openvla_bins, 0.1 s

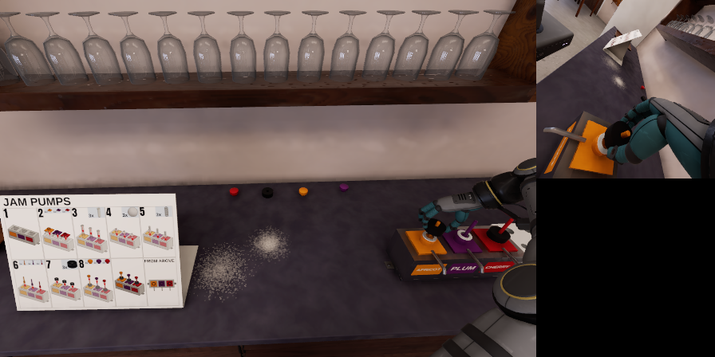R 424 121 624, -5 76 64, -94 -26 24, 38, tips 12 13 105, 18 63 105, 3 64 105. Base. Camera 662, 0 -78 -63

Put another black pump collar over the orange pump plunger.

128 131 130 128 122 124 73 128 128 128 128 128 128 128 128 128 128 128 128
